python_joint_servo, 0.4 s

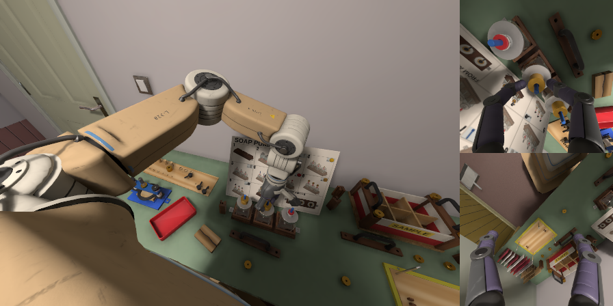R joints 158 46 -124 129 -78 44 104, 282 -316 355, 0 0 -100, 50 87 0, 126, tips 0 -74 146, 0 74 147. L joints 99 8 -109 89 -72 7 157, 394 116 120, 0 1 -100, -97 25 0, 34, tips 0 25 145, 0 -25 146. Torso joints 465. Base. Head 38 42. Camera 90 50 622, 59 45 -67, 61 -79 0
right.servo_j([2.750, 0.802, -2.157, 2.247, -1.368, 0.764, 1.813])
right.gripper.move(0.126)
right.move_thumb(0.000, -0.074, 0.146)
right.move_index(0.000, 0.074, 0.147)
left.servo_j([1.723, 0.138, -1.910, 1.562, -1.256, 0.116, 2.736])
left.gripper.move(0.034)
left.move_thumb(0.000, 0.025, 0.145)
left.move_index(0.000, -0.025, 0.146)
torso.move(0.465)
base.move(0.000, 0.000, 0.000)
head.move(0.656, 0.734)

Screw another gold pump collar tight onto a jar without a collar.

left.servo_j([1.723, 0.138, -1.910, 1.562, -1.255, 0.115, 2.733])
left.gripper.move(0.025)
left.move_thumb(0.000, 0.021, 0.145)
left.move_index(0.000, -0.020, 0.146)
